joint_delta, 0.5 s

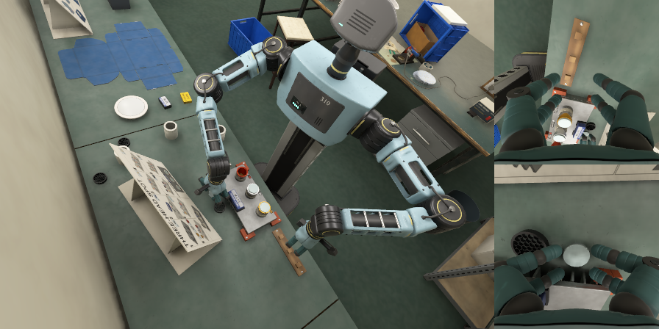R joints 63 24 -88 84 -114 79 -24, 471 -75 10, 0 -1 -100, -8 -100 1, 33, tips 19 -25 110, 19 25 110, -19 25 110, -19 -25 110. L joints 93 70 -102 117 -94 81 47, 419 286 152, 0 0 -100, 100 1 0, 46, tips 19 31 131, 19 -31 131, -19 -32 131, -19 31 131. Torso joints 731. Base. Camera 798 191 944, -49 -25 -84, -69 70 19

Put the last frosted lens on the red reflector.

R490494494485492485496492t500504499i500495499m500496499r500504499 L500500500500500500500501t501500500i500500500m500500500r500500500 B500500500
